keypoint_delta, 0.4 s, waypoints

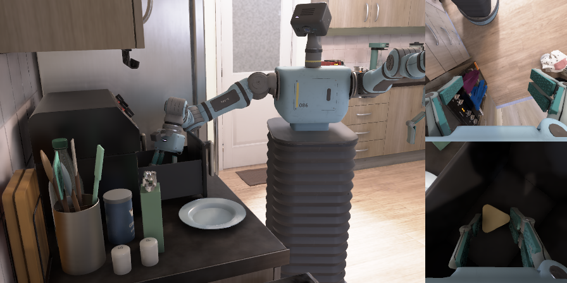R -167 431 1075, -20 93 -32, -84 0 54, 55. L 571 278 903, 0 100 0, 100 0 -5, 120. Camera 500, -1 28 96, 100 2 0

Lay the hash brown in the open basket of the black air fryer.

R500511500497500503504500498 L500500499
